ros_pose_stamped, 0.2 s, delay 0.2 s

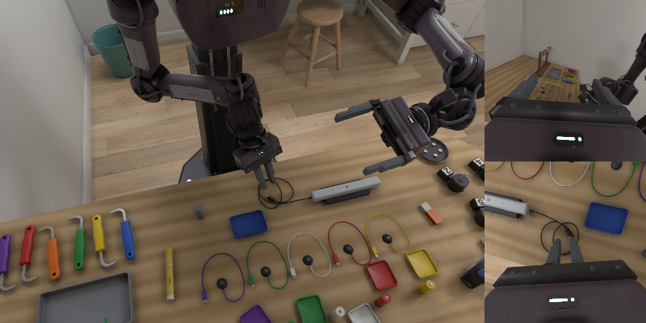R 395 -38 61, 40 14 -91, 19 -98 -7, 17. L 519 72 314, -7 -99 -7, -98 6 17, 110. Base. Camera 806 -280 812, -54 22 -81, 39 92 0
right_pose: {position: {x: 0.3954, y: -0.0380, z: 0.0610}, orientation: {x: -0.972, y: -0.087, z: -0.210, w: 0.055}}
right_gripper: {position: 0.0168}
left_pose: {position: {x: 0.5194, y: 0.0723, z: 0.3139}, orientation: {x: 0.541, y: -0.492, z: 0.420, w: 0.538}}
left_gripper: {position: 0.1100}
base: {forward: 0.0000, left: 0.0000, turn_left: 0.000}

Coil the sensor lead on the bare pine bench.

right_pose: {position: {x: 0.3683, y: -0.0477, z: 0.1081}, orientation: {x: -0.969, y: -0.121, z: -0.209, w: 0.049}}
right_gripper: {position: 0.0600}
left_pose: {position: {x: 0.5199, y: 0.0715, z: 0.3139}, orientation: {x: 0.541, y: -0.492, z: 0.420, w: 0.537}}
base: {forward: 0.0001, left: 0.0000, turn_left: 0.000}
